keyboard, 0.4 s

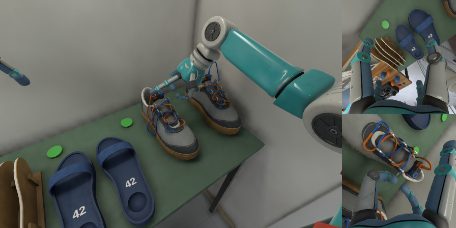R 11 323 427, -51 86 5, -48 -33 81, 13, tips 0 -13 111, 96 0 108, 0 13 111, -101 0 104. L -309 150 193, 0 100 0, 81 0 59, 126, tips 0 73 123, 73 0 123, 0 -73 123, -73 0 123. Base. Head -36 44. Camera 463, 0 70 72, 100 0 0

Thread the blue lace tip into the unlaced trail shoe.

R> a8 f16 s5 k3 q6 j1 ring -1 0 0 L> s1
